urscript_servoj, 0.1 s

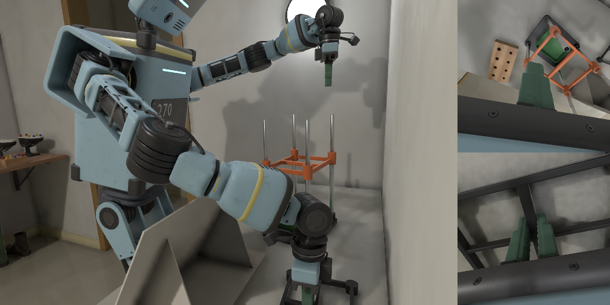R joints 69 35 -86 57 -105 63 -147, 522 -328 736, -1 0 -100, 15 99 0, 11. L joints 115 17 -83 49 -86 106 -145, 597 180 1202, -1 -2 -100, 2 -100 2, 0. Torso joints 501. Base. Camera 517 -867 1176, -26 95 -19, 97 25 -6
servoj([1.2103, 0.6057, -1.5079, 0.9919, -1.8251, 1.1072, -2.5634]) # right
rq_move(230) # right
servoj([2.0091, 0.2942, -1.4534, 0.8568, -1.4998, 1.8547, -2.5376]) # left
rq_move(255) # left
set_torso([0.501])
set_base([0.000, 0.000, 0.0000])

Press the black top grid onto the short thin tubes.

servoj([1.2101, 0.6069, -1.5079, 0.9935, -1.8255, 1.1066, -2.5626]) # right
rq_move(255) # right
servoj([2.0339, 0.3007, -1.4683, 0.7171, -1.5239, 1.8766, -2.6873]) # left
set_base([0.000, 0.000, -0.0001])
